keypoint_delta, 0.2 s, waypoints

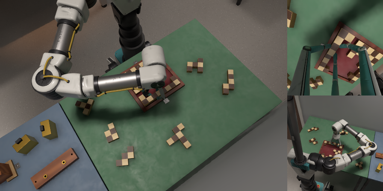R -7 920 394, 0 100 -2, -57 2 82, 31, tips 0 -21 200, 18 12 199, -19 12 199. Base. Camera 961, -6 92 39, 100 7 0

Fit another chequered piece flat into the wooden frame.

R500510499492500513509499489t500514496i496490497m505490497 B500500500
